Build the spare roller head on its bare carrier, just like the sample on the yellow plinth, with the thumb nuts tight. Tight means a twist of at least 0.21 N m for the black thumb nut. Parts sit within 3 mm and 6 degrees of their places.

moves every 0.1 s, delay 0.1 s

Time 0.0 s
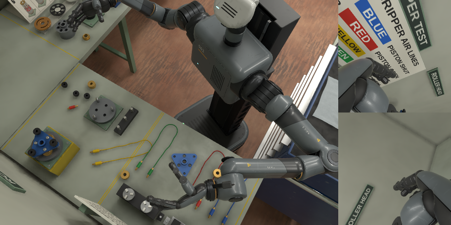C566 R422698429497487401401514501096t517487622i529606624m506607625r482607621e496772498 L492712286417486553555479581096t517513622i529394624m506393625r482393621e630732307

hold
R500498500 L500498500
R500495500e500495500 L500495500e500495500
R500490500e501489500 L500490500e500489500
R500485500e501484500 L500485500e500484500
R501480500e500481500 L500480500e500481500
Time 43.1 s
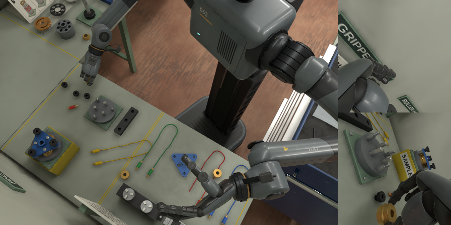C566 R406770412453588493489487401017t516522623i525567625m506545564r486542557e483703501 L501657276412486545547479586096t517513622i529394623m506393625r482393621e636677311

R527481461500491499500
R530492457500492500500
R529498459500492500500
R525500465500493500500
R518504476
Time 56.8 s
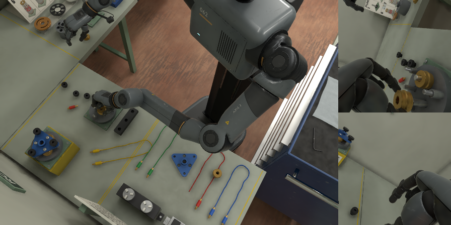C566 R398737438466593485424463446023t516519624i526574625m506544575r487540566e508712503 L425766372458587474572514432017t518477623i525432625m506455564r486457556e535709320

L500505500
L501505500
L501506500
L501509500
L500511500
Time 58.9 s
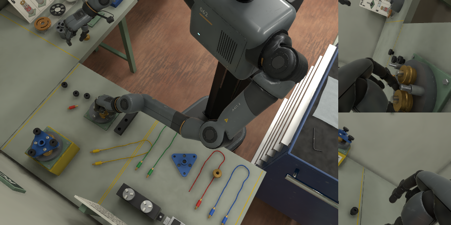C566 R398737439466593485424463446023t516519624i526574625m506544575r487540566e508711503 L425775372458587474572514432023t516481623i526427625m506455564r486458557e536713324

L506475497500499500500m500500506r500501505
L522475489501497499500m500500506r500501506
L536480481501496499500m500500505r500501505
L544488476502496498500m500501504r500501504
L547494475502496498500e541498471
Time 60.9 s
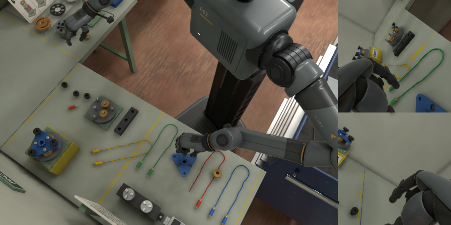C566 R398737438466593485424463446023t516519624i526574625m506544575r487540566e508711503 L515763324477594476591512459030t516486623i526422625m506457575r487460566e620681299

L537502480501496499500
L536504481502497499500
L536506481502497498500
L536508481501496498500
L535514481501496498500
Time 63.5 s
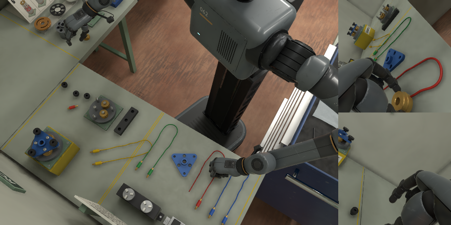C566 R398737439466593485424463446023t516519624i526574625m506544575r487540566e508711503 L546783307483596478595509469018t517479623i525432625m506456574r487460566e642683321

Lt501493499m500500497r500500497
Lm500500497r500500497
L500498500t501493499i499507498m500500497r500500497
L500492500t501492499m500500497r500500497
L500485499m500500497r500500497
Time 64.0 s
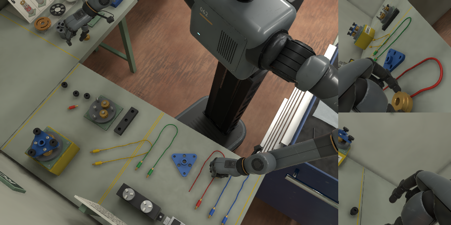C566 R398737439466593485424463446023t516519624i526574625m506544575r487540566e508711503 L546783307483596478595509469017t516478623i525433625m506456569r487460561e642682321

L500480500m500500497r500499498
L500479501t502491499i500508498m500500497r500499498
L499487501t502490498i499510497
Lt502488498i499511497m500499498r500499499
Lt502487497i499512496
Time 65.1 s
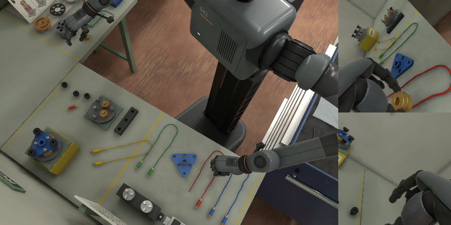C566 R398737439466593485424463446023t516519624i526574625m506544575r487540566e508711503 L546774307483596478595509469017t516477623i525433625m506455564r486457556e643675319

L498488501500501500500
L492477504500503500500
L480473511500505500500
L469475517500506500500
L468482517500506500500
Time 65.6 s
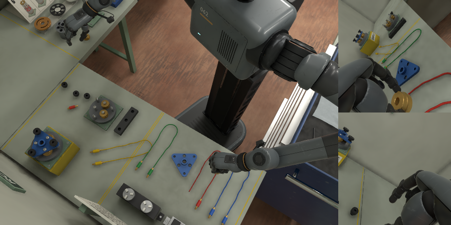C566 R399737439465593485424463446023t516519624i526574625m506544575r487540566e508711503 L542767309482596478593509465017t516477623i525433625m506455564r486457556e640668314

L472490514500505500500
L475494513500504501500
L475495513500504501500
L473496515501504500500
L471497515500504500500e477516485
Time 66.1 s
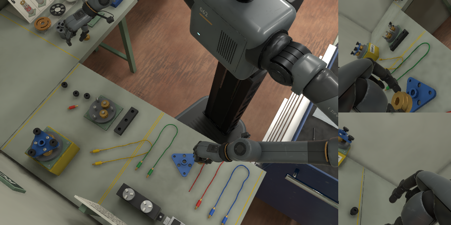C566 R399737438465593485424463446023t516519624i526574625m506544575r487540566e508711503 L525761318480596480590509456017t516477623i525433625m506455564r486457556e623665299

L468498517500505500500
L463499521500506500500
L456498524500507501500
L453499525500507500500
L453499525500507500500
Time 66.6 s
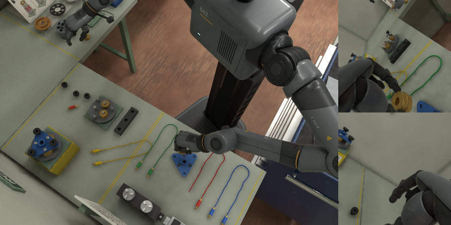C566 R399737438465593485424463446023t516519624i526574625m506544575r487540566e508711503 L505761330478596482584509447017t516477623i525433625m506455564r486457556e605679291

L453498525500507500500t504487497i499513496
L454498526500507501500
L454498526501507501500
L454498525501507500500
L454498524500507500500e445503503
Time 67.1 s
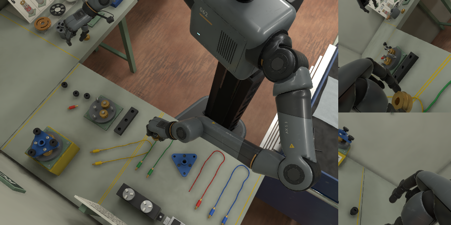C566 R398737439465593485424463446023t516519624i526574625m506544575r487540566e508711503 L479761344477596486576509436017t518477623i525433625m506455564r486457556e576688289

L454499525500507501500e446501507
L454499525500507501500
L454498525500507500500
L454498525500507500500
L454498526501507501500t501487497
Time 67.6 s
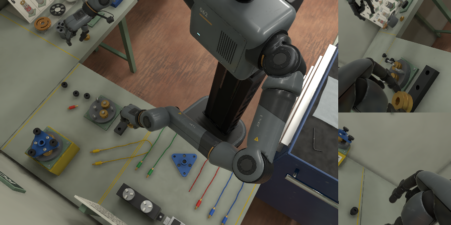C566 R398737438466593485424463446023t516519624i526574625m506544575r487540566e508712503 L454761358475596489567508426017t518477623i525433625m506455564r486457556e546687296

L454498525501507501500
L454499525500507500500
L454499525500508500500
L456499525500507501500
L459498521500505501500
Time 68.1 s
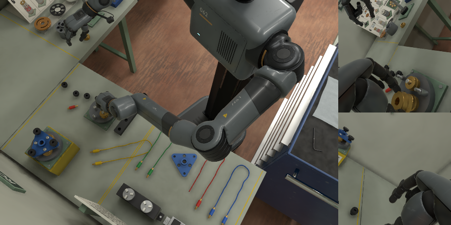C566 R398737438466593485424463446023t516519624i526574625m506544575r487540566e508712503 L428761372474596492555508417017t516477623i525433625m506455564r486457556e519676316

L465500517500504501500
L478504511
L491508505500501500500
L497504500
hold
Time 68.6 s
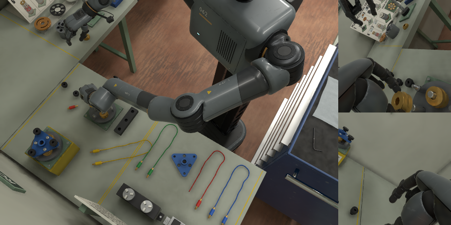C566 R398737439466593485424463446023t516519624i526574625m506544575r487540566e508712503 L415763379473596494551509414017t516477623i525433625m506455564r486457556e513679329

hold
hold
L500503499
L501506499
L501507499
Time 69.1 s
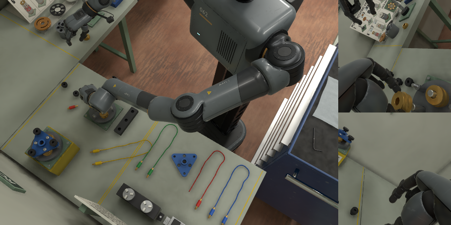C566 R398737439466593485424463446023t516519624i526574625m506544575r487540566e508712503 L415764379473596494551509414017t516477623i525433625m506455564r486457556e513680329

L501506498
L501505499
L500505500
L500505500
L500506500
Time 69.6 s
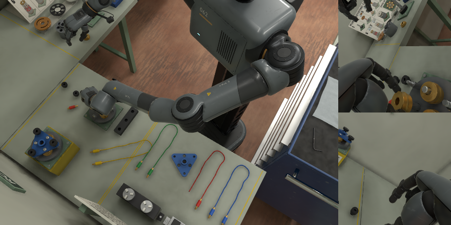C566 R398737438466593485424463446023t516519624i526574625m506544575r487540566e508712503 L415767378473596494551509414017t516477623i525433625m506455564r486457556e513683330

L500508500
L501510500
L501511500
L500512500
L500511500t504487497
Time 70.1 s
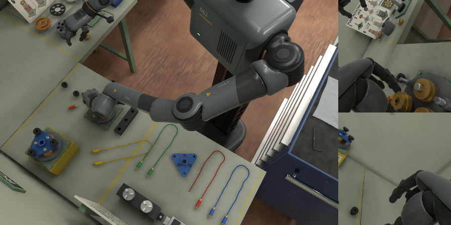C566 R398737439466593485424463446023t516519624i526574625m506544575r487540566e508712503 L415773378473596494551509414017t516477623i525433625m506455564r486457556e514689334

L501509500
L500504499
hold
hold
hold
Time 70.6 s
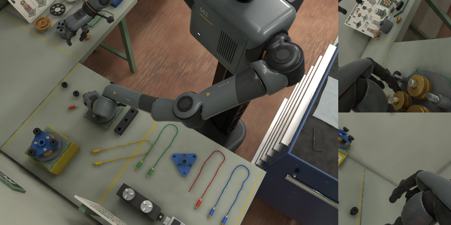C566 R398737439466593485424463446023t516519624i526574625m506544575r487540566e508712503 L415776378473596494551509414018t517478623i525431625m506455564r486457556e514691336

Lt501494499i499506498
L500500500t500499500i500500501
Lt500501500i500499500
Lt500502500i500499500
L500500500t500502500i500499499
Lt500503500i500498500
Li500497500
L500495500t501503500
L500484500t501503500i500499500
L500473500t501501500i500499500m500500501r500500501
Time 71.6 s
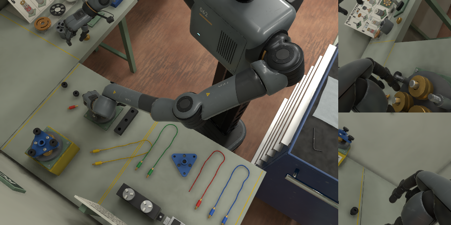C566 R398737439466593485424463446023t516519624i526574625m506544575r487540566e508712503 L415774378473596494551509414024t517482623i526428625m506455564r486457556e514690335

L500465500t500499500i500499500m500501505r500501505
L501468500m500502507
L501483500m500501507r500501505
L500496500m500500506r500501505
Lm500499504r500501505
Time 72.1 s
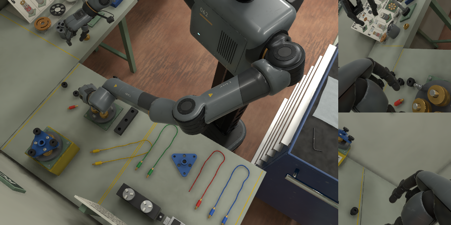C566 R398737439466593485424463446023t516519624i526574625m506544575r487540566e508712503 L415761378473596494551509414023t517481623i526427625m506457572r487459563e513680327

hold
Li500499500
Lt499505501i501492501m500500508
Lt499516502i502481502m500493528
Lt500525500i502476500m500467545
Lt500525497i502480497m500443538
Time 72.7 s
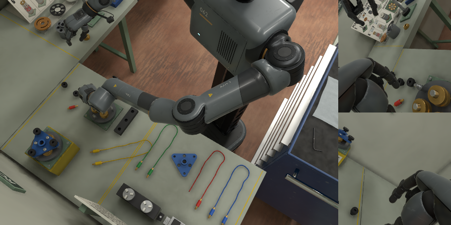C566 R398737439466593485424463446023t516519624i526574625m506544575r487540566e508712503 L415761378473596494551509414043t516492625i527412627m506454595r487460566e513680327

Li501486497m500453520
Lt500508498m500471503
Lm500486499
hold
hold
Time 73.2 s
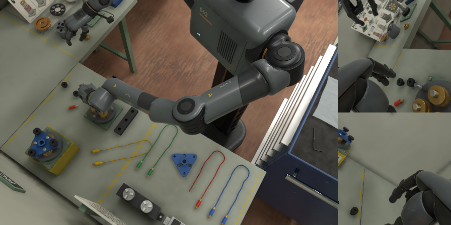C566 R398737439466593485424463446023t516519624i526574625m506544575r487540566e508712503 L415761378473596494551509414096t517513622i529394623m506395625r487460566e513680327

L506499496m500499500e502493493
L516500490t500499500i500502501m500501500e507486481
L527500483501497500500t500494502i499510501m500507500
L537501478502493498500t500489502i499511501m500512500
L543501475503491496500t500486501i499511500m500513500
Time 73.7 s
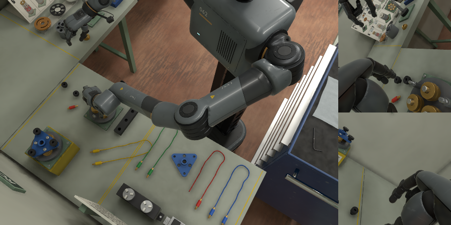C566 R398737439466593485424463446023t516519624i526574625m506544575r487540566e508712503 L422762374473596493553509415096t517512622i529398625m506395624r487460566e516675320

L546502474503490496500t500489500i499511500m500513500
L545501472502490497500t500490499i499512500m500512500
L545501472502490497500t500489500i499511500m500512500
L544502473503490496500t500487500i499510500m500511500
L544502473503490496500t500495500i500501500m500501500
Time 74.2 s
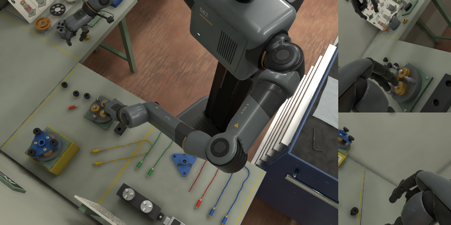C566 R398737438466593485424463446023t516519624i526574625m506544575r487540566e508712503 L448762358480598493569509428055t517490624i527419625m506418624r487459566e544683295

L544502472502490496500t500492500i500503500m500502500r500500498
L545502472502489496500t500498500m500503500r500500501
L545502472502489497500t500499500i500502500m500501500r500500501
L545502472502490497500t500494499i500505499m500504499r500500499
L545502472502490496500t500499500i500502500m500501500r500501500
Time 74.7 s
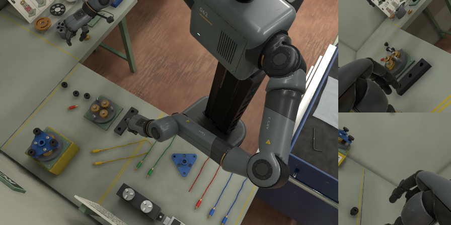C566 R398737438466593485424463446023t516519624i526574625m506544575r487540566e508712503 L473763343487599495582508443044t517483624i526423625m506422624r487460567e572684287

L545502473502490496500t500494500i500503500m500503500r500500499
L544502473502490496500t500502500i500498500m500500501r500500501
L544503473502490496500e542478501
L544506473502490496500e539478504
L544509473502490496500
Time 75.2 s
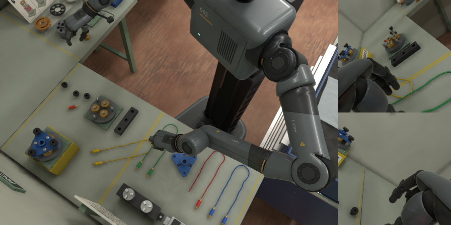C566 R398737439466593485424463446023t516519624i526574625m506544575r487540566e508711503 L497763328495600497592504461041t517481623i526424624m506424625r487460566e597675287

L540515476502491496500
L533522480502492497500
L521524487501494498500
L509522494
L502515499
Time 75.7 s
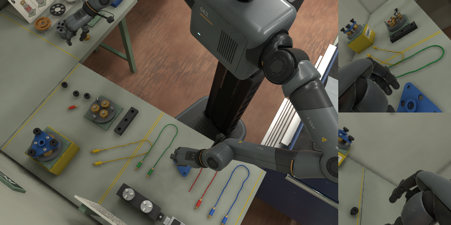C566 R399737439466593485424463446023t516519624i526574625m506544575r487540566e508711503 L514772318500600500597500474042t517482623i526424624m506424625r487460567e608673291

L500507500
hold
L500500500
hold
L498503501
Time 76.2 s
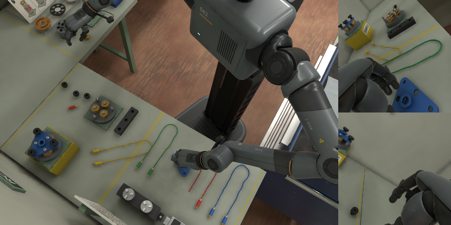C566 R398737439466593485424463446023t516519624i526574625m506544575r487540566e508711503 L515776318500600500597500474042t517482623i526424624m506424625r487460567e607676291

L496508503
L496511504
L497512504m500501499
L498513503t500496500i500504500m500505499
L499512502m500504500
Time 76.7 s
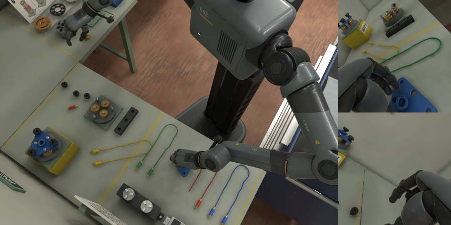C566 R398737439466593485424463446023t516519624i526574625m506544575r487540566e508711503 L513781320500600500597500474041t517482623i526424624m506425624r487460567e606682292

L500508500t500499500i500499500m500500501
L500504500t500494500i500502500m500502500r500500499
L500501500t500499500m500501500r500500501
Lt500495499m500503499r500500499
Lt501487497i500506499m500507498r500500497
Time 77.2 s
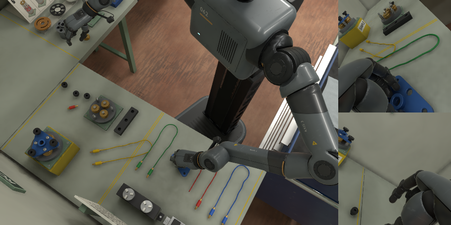C566 R399737439465593485424463446023t516519624i526574625m506544575r487540566e508711503 L513784320500600500597500474034t517478623i526428624m506428624r487460566e605684292

Lt502482496i499509498m500510497
Lt501485496r500500497
Lt501487497i499507499m500507498r500500497
Lm500507498r500500497
Lt502487497m500508498r500500497
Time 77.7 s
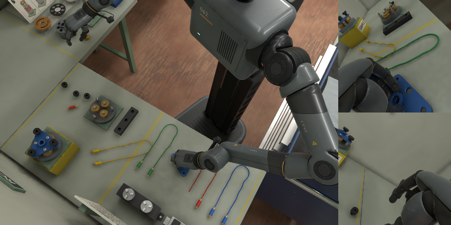C566 R398737439466593485424463446023t516519624i526574625m506544575r487540566e508711503 L513784320500600500597500474020t517470622i525433624m506434623r487460562e605684292

L500500500t502485496i499508498m500509498r500500497
hold
hold
Lr500499499
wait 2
L500490500r500499499
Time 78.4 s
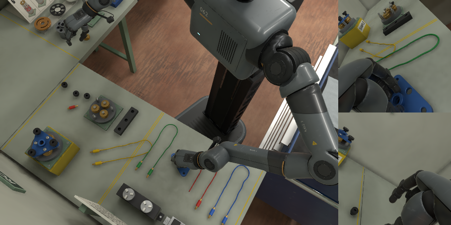C566 R398737439466593485424463446023t516519624i526574625m506544575r487540566e508711503 L513784320500600500597500474019t517470622i525434624m506435624r487459558e605684292

L499478500
L495466503500503500500
L489460508500505500500
L476462515500507500500
L465470522500508500500
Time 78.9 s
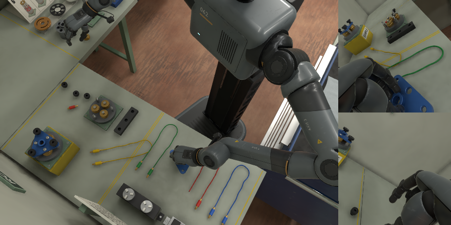C566 R399737438465593485424463446023t516519624i526574625m506544575r487540566e508711503 L509769322500600500595500470019t517470623i525434624m506435624r487458557e602673289

L458480526500508500500
L455488528501508500500e452509492
L454494529500508500500e447511495
L454497529500507500500
L454498530500507500500
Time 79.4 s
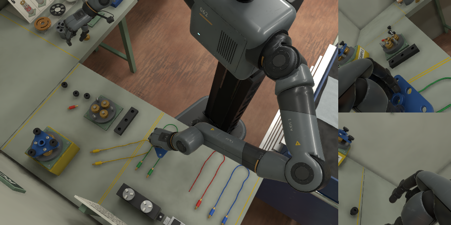C566 R398737438466593485424463446023t516519624i526574625m506544575r487540566e508712503 L489762335500600500590500456019t517470623i525434624m506435624r487458557e582676285

L454498529500508500500
L454499529500508501500
L455499529500508501500
L455499529500508501500e448498520
L455498529500507501500
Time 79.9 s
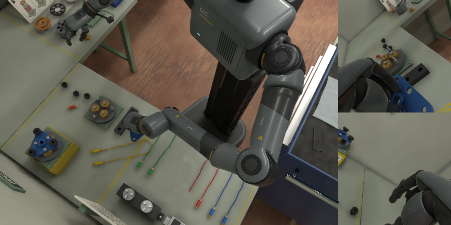C566 R398737438466593485424463446023t516519624i526574625m506544575r487540566e508712503 L464762351501600500582499443019t517470623i525434624m506435624r487458557e552680291

L455498529500507501500
L454499529501508501500
L454499528500508500500
L455499528500507500500
L459499526500506501500
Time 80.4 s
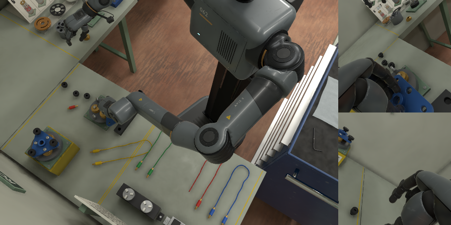C566 R398737438466593485424463446023t516519624i526574625m506544575r487540566e508712503 L436762369501600500572499431019t517470623i525434624m506435624r487458557e522679313

L465501522500505501500
L477504514500503501500t500484495m500509496r500499499
L488507507
L496505501
hold
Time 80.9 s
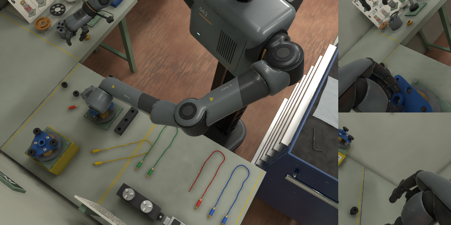C566 R398737439466593485424463446023t516519624i526574625m506544575r487540566e508712503 L423763378501600500567499426019t517470622i525434624m506435624r486457556e515684327

L500500498
hold
hold
L501503500499499501500
L502506499499498502500
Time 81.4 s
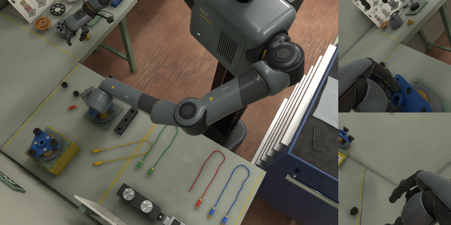C566 R398737439466593485424463446023t516519624i526574625m506544575r487540566e508712503 L422764378500600500568500426019t516470622i525434624m506435624r486457556e515684328

L502506499499498502500
L501505500
L501505500
L500505500
L500506500
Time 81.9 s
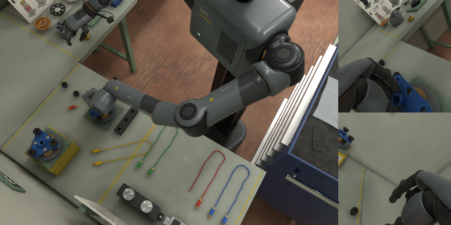C566 R398737438466593485424463446023t516519624i526574625m506544575r487540566e508712503 L423767378498600499569500428019t516470622i525434624m506435624r486457556e515686327

L500507500
L501507500
L501506500t502484495m500510496
hold
L500501500
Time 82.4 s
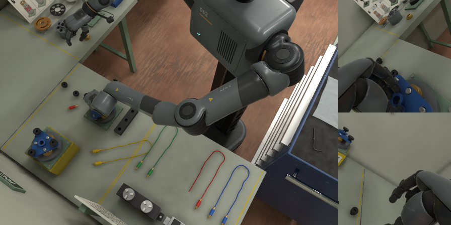C566 R398737439466593485424463446023t516519624i526574625m506544575r487540566e508712503 L423771378498600499569500428019t516470622i525434624m506435624r486457556e515688329

hold
hold
Lt501492498i500503499m500505498
L500500500t501500500i500501500m500501500e499496500
Lt500501500i500499500m500499500
Lt500502500i500498500m500498500
